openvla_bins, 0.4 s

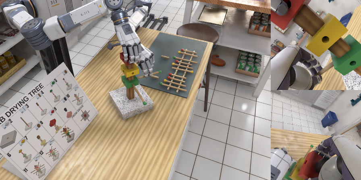R -12 -140 986, 0 71 70, 53 60 -60, 52, tips 14 7 124, 20 75 125, 3 73 125, -12 75 121, -28 69 109. L 52 -73 1105, 34 83 43, -41 -28 87, 3, tips 13 -38 124, 23 -56 125, 5 -56 125, -10 -43 56, -22 -42 51. Base. Camera 882, 1 -71 -70

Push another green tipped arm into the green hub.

128 128 128 128 128 128 98 128 128 128 128 128 128 128 128 128 128 128 128 128 128 128 124 129 126 128 128 128 0 128 128 128 128 128 128 128 128 128 128 128 128 128 128 128 128 128 128
